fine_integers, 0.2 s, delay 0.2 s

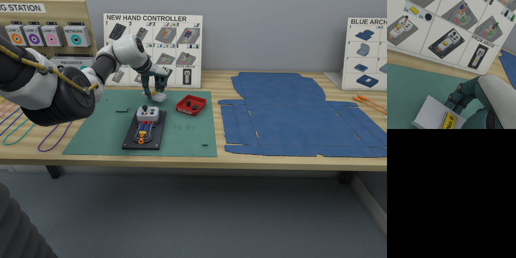R 563 -433 45, 0 0 -100, 77 -63 0, 36, tips 15 21 124, 24 71 125, 6 71 125, -10 42 57, -22 42 51. Base. Camera -224 -463 458, 79 -12 -60, -14 -99 1
56278,-43265,4508,28390,13431,34,3550,1539,2078,12443,2359,7118,12542,650,7138,12517,-1020,4153,5680,-2184,4152,5111,0,0,0

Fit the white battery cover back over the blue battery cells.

55811,-43190,7187,28471,13155,-86,2097,1913,5716,11129,2151,5188,12014,527,5318,11883,-1020,4253,5580,-2153,4167,5067,0,2,2
